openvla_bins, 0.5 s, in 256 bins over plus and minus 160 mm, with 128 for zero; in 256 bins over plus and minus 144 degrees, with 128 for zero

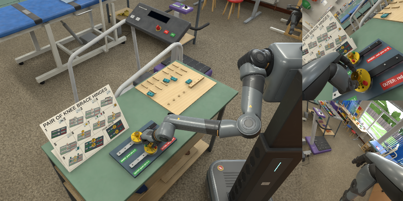R 820 -428 1400, 0 72 69, 34 -65 68, 96, tips 17 -13 122, 29 106 123, 6 107 125, -18 107 121. L -5 232 1274, -1 72 69, 78 43 -44, 11, tips 15 -27 123, 25 -64 124, 6 -44 65, -13 -41 57. Base. Camera 1142, 0 -72 -70

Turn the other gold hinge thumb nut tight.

128 128 128 128 128 128 255 128 128 128 128 128 128 128 128 128 128 128 128 128 125 131 128 161 160 0 128 128 128 128 128 128 128 128 128 128 128 128 128 128 128
